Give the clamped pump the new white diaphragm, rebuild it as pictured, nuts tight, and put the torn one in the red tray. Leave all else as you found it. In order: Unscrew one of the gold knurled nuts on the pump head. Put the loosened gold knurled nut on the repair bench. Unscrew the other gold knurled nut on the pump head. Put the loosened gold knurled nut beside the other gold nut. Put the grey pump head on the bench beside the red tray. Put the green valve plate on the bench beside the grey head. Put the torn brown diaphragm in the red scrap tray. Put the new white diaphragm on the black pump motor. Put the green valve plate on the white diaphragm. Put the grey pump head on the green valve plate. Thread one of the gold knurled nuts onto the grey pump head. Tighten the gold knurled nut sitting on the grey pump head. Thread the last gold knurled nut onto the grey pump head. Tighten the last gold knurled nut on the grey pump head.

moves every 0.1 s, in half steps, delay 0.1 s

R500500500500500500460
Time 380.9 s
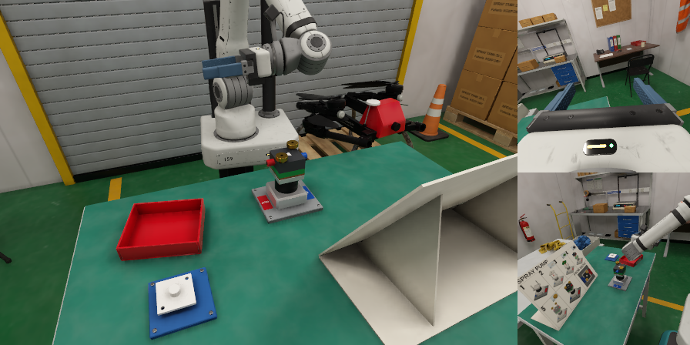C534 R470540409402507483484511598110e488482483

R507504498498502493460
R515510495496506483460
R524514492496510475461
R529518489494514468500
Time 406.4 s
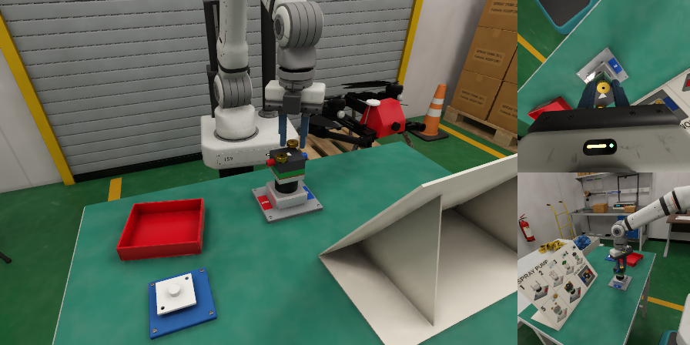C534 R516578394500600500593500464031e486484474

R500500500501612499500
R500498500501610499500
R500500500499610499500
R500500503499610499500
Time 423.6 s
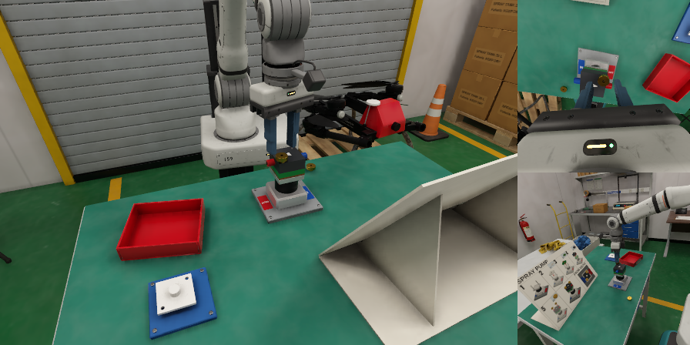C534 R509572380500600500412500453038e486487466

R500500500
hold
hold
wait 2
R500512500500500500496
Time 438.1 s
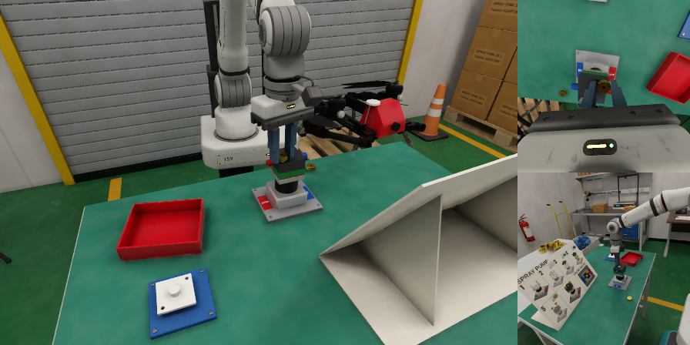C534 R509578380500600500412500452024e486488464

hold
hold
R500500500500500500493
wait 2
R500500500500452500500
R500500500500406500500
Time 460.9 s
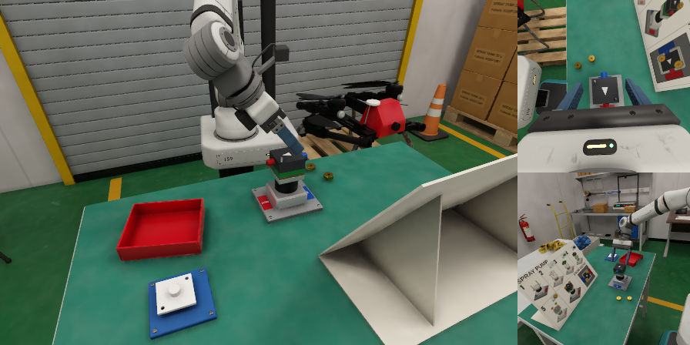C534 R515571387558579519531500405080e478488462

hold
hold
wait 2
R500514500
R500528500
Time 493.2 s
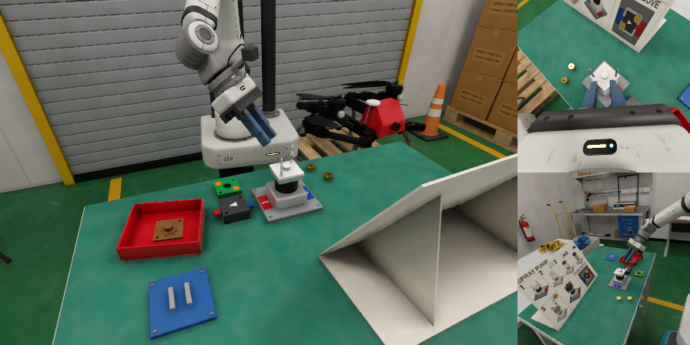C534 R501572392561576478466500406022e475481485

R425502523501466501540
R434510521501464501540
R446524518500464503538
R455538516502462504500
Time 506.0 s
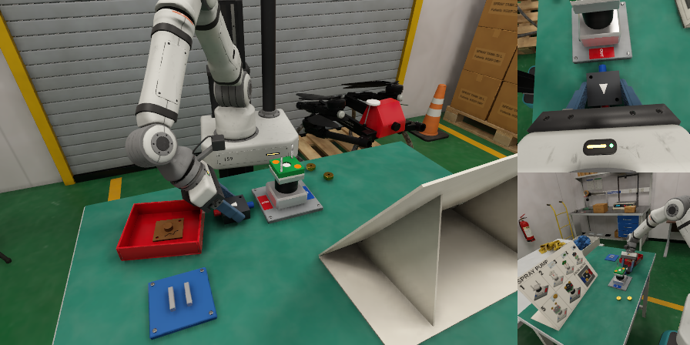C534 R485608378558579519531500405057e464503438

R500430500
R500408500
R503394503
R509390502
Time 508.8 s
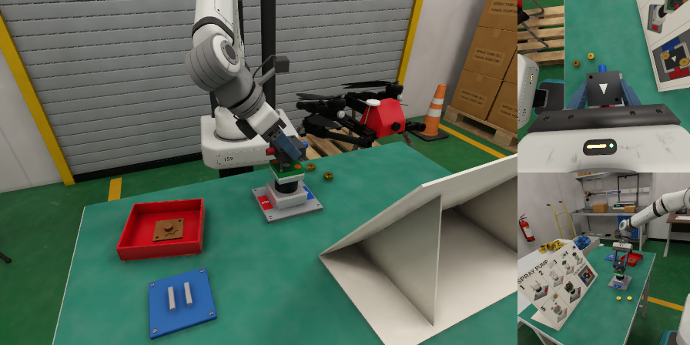C534 R515576387558579519531500405057e478489460

R500510500
R500510500
R500508500
R500510500
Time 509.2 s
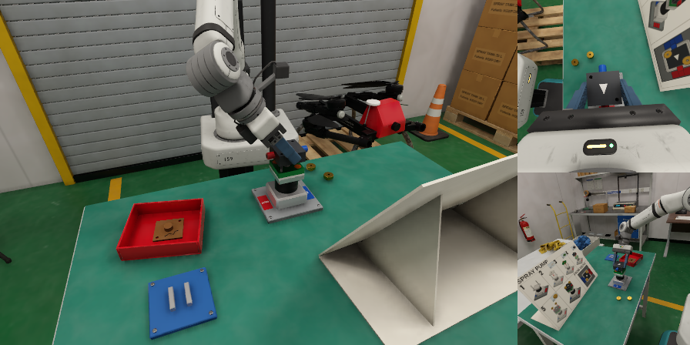C534 R515579387558579519531500405057e478490458

R500510500
R500510500
R499508501
R499510501
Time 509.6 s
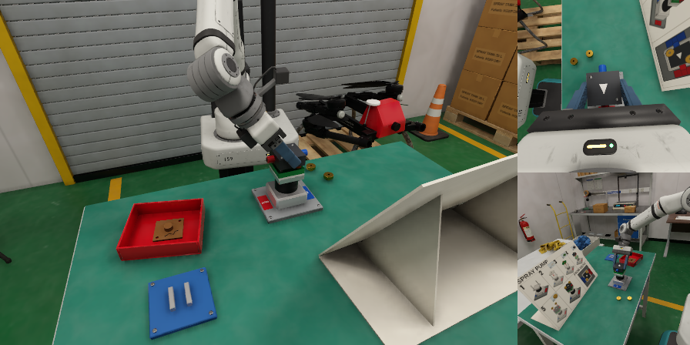C534 R515581387558579519531500405057e478490457

R500510500
R500508500
hold
hold
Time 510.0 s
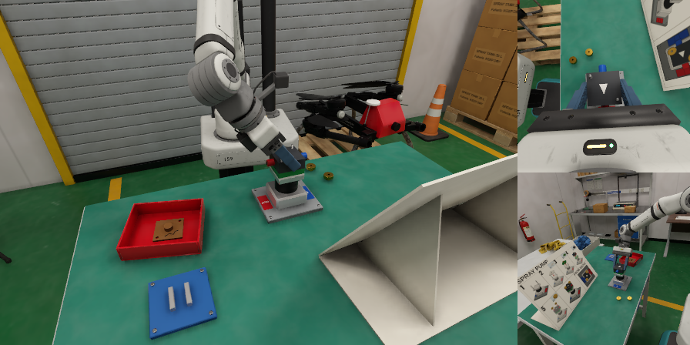C534 R515583387558579519531500405057e478490457

hold
R500502500500500500517
hold
hold
hold
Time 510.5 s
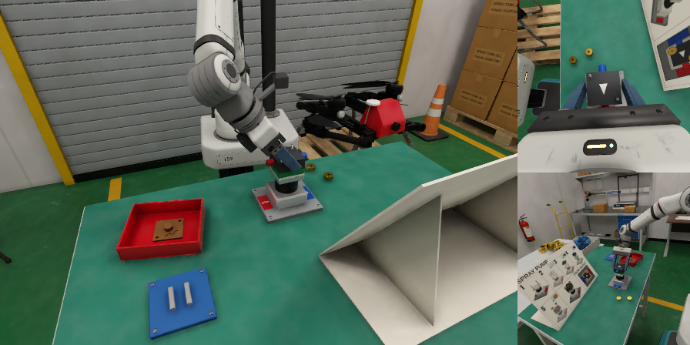C534 R515583387558579519531500405074e478491457

hold
hold
R500484500
R500466500499498501500
R500450503496492504500
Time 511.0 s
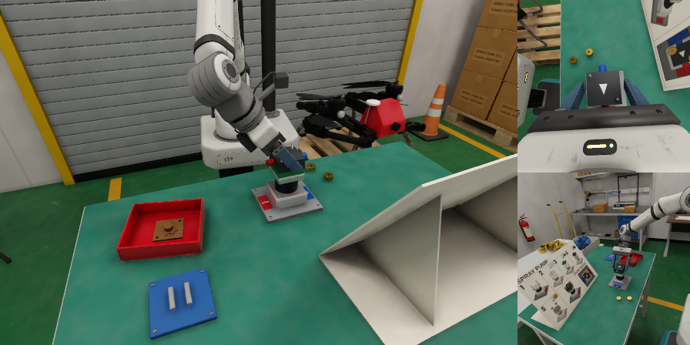C534 R515581387558579519531500405074e478490458

R503444506493486507500
R513446512491478510500
R525454520485472513470
R539472531484470515500
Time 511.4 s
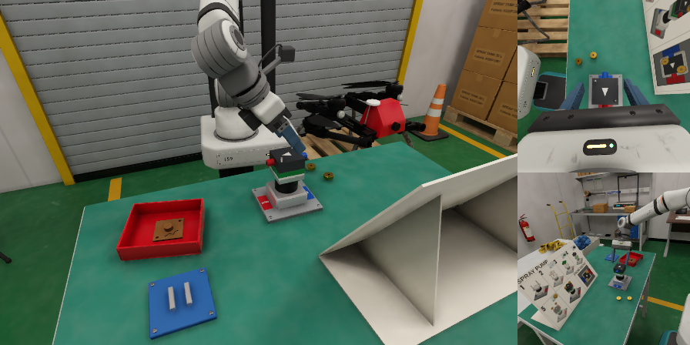C534 R516570389551584521543497410074e480487464

R553486540485470513500
R560498544485470513500
R563500547485470513500
R561502546485472513500
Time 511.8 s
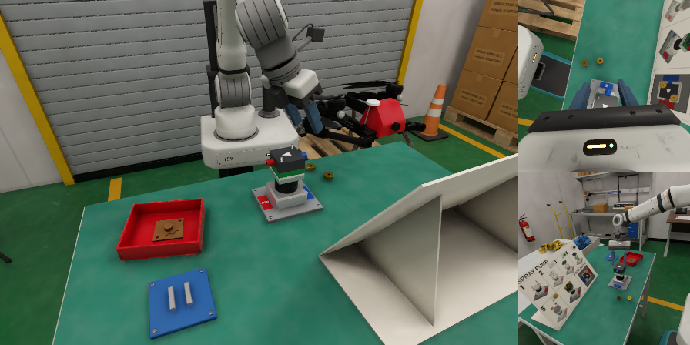C534 R528568398537591520563492422044e485485472

R557502542485472513500
R544510532486472515500
R532520524486472515500
R522538518485470513500
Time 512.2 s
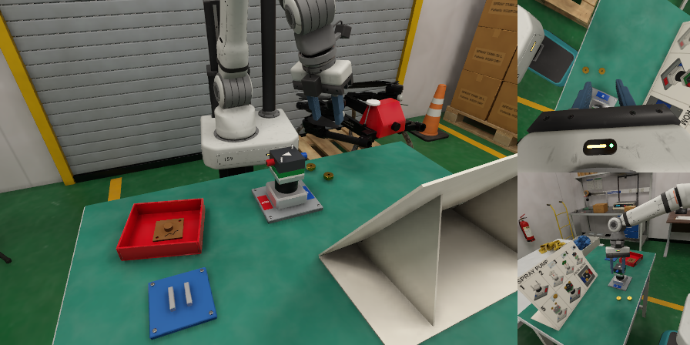C534 R538569406523596516578492438044e488484476

R518554513485470513500
R510574509485470513500
R507588504485470513500
R501590501485472513500
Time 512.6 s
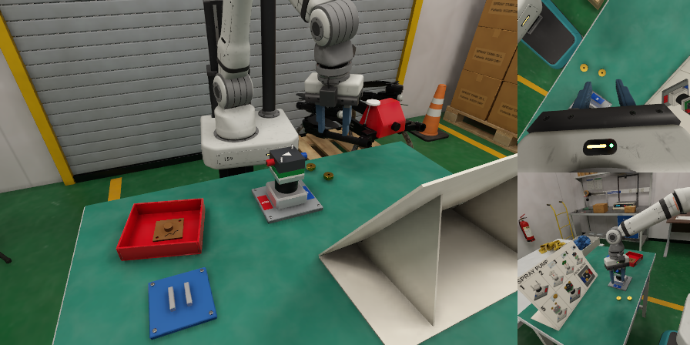C534 R541582408510599509591495458044e493485474

R499584499486474512500
R497566497489480509500
R499544499492486506500
R500522500496492504500
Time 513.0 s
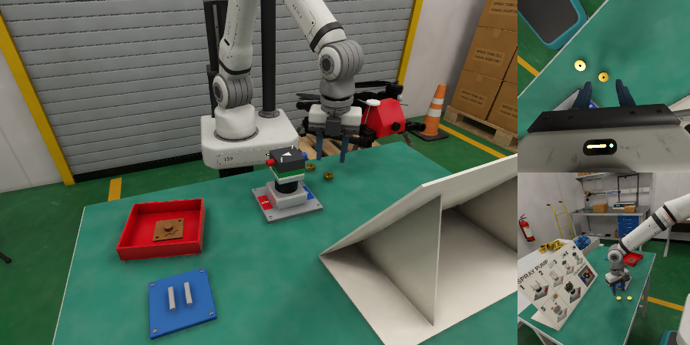C534 R541597408502600502596499473044e497487471

R500506500
hold
hold
hold
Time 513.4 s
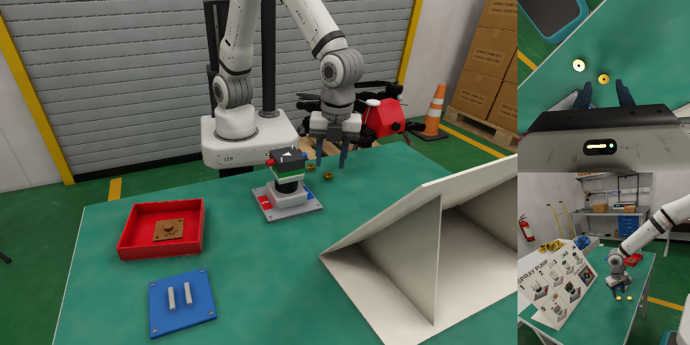C534 R541600408500600500597500476044e498488470

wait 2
R500510500
R500524500
R500534500
R500536500
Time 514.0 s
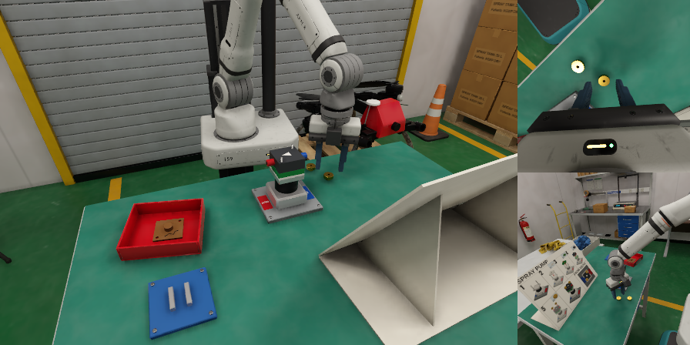C534 R541604408500600500597500476044e499488469

R500530500
R500520500
R500510500
hold
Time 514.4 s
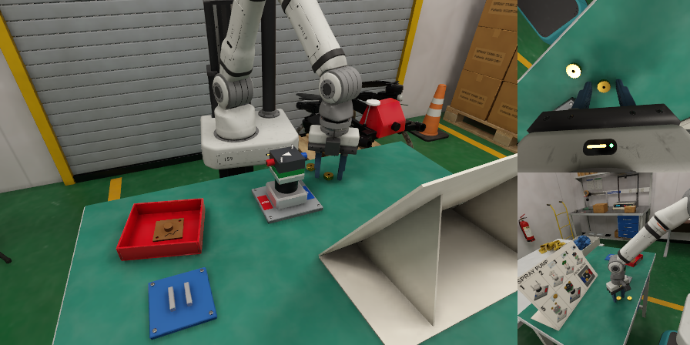C534 R541609408500600500597500476044e501490465

hold
hold
R500500500500500500470
hold
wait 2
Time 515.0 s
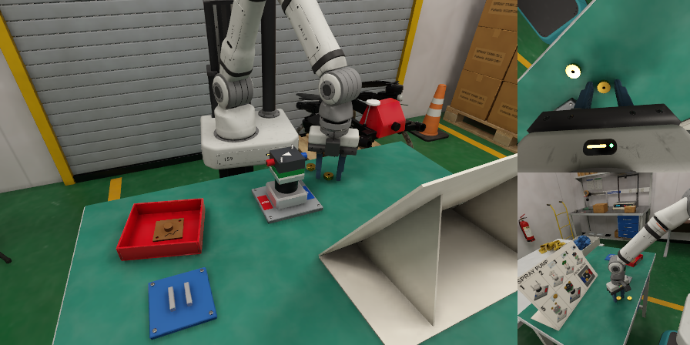C534 R541610408500600500597500476030e501490465

hold
hold
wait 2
R500480500500496500500
R500458500500490500500
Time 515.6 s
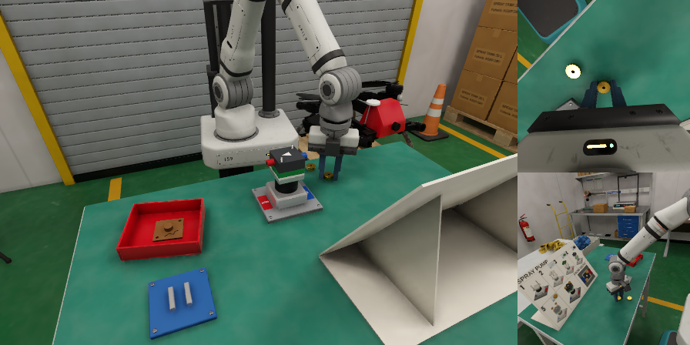C534 R541609408500600500597501477024e501490466

R500432500500478500500
R499412501500468500500
R499396499500466500500
R494392497499466501500
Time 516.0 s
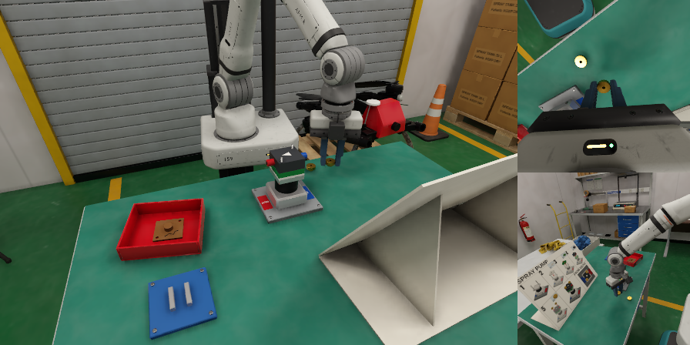C534 R541593408500600500600500494024e495486474

R488402489499464501500
R482416484501462501500
R474440476501460501500
R465464470500460500500
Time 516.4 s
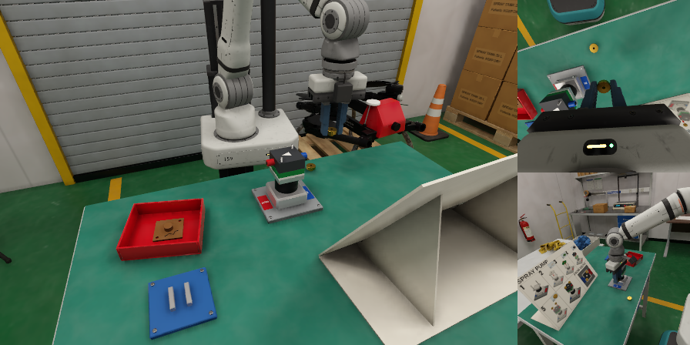C534 R539575406500600500598500518024e491484479

R450482460500464500500
R437494447500466500500
R428500436499464501500
R424502435499462501500
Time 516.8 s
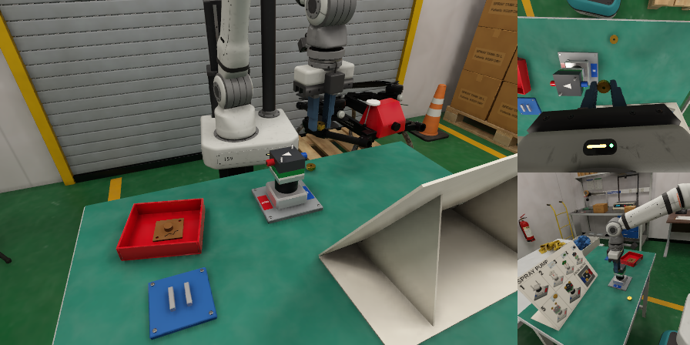C534 R529570397500600500590500544024e489484477

R422502434499462501500
R427506438500464503500
R449516455499470501500
R472524477499470501500
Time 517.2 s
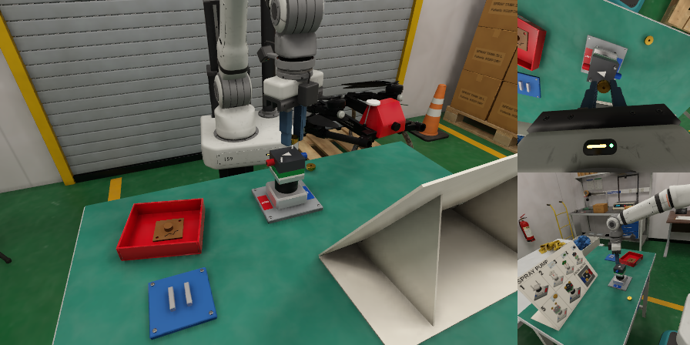C534 R512571382500600500572500569024e486487467

R488518492499444501500
R497506497500412500500
R500500500500398500500
R500498500499394501500
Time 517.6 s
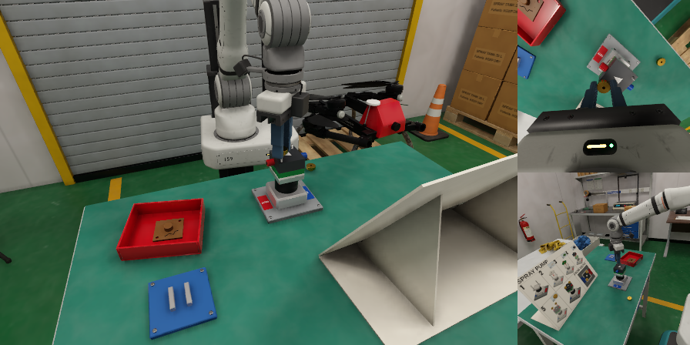C534 R509575380500600500541500591024e486487466

R500498500500394503500
R500498500501394501500
R500500500500394500500
R500500500500394500500
